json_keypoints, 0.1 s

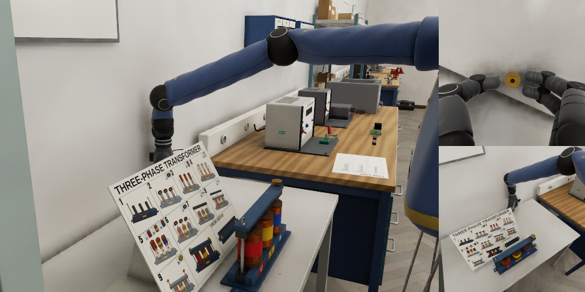R 989 -75 14, 0 0 -100, -59 81 0, 38, tips 0 -31 159, 15 30 160, -15 30 160. Base. Camera 64 910 551, 55 -79 -26, -82 -57 1
{"arm": {"points": [989.3, -74.9, 134.0, 1005.9, -98.6, 14.0, 971.7, -51.9, 14.0], "thumb": [0.0, -30.8, 158.6], "index": [15.2, 29.5, 160.0], "middle": [-15.2, 29.5, 160.0]}, "base": [0.0, 0.0, 0.000]}

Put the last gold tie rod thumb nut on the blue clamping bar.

{"arm": {"points": [989.0, -75.1, 121.6, 1006.3, -98.9, 1.7, 972.0, -51.9, 1.5], "index": [15.2, 29.1, 160.3], "middle": [-15.2, 29.8, 159.8]}, "base": [0.0, -0.1, 0.000]}
